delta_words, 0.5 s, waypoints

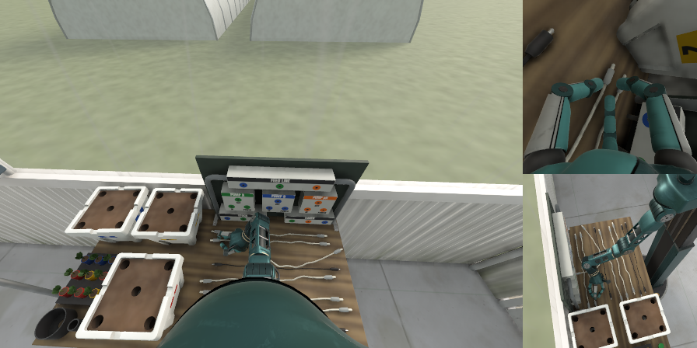R -181 851 349, -76 60 25, -1 -40 92, 25, tips 0 -21 152, 18 10 152, -18 10 152. Base. Camera 1652, 0 74 67, 100 0 0

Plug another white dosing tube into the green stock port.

R left 27 down 8 away 13 tipnear 1 tipright 4 open 2t500500500i501501500m499501500 B500500500
